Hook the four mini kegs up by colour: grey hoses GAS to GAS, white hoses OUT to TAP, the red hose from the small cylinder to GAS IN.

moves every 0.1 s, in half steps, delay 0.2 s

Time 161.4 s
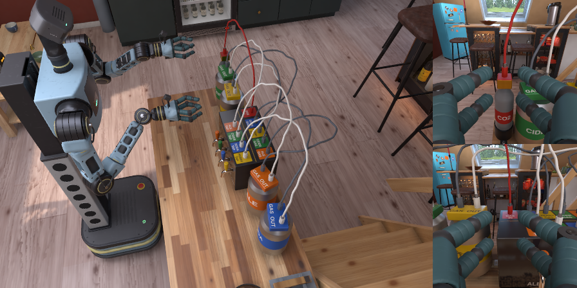C551 R478747496598499521521500402027t518479631i519522631m481522631r481478631e381779429 L469731579598503520520500402027t519522631i519479631m481478631r481521631e353772585

done
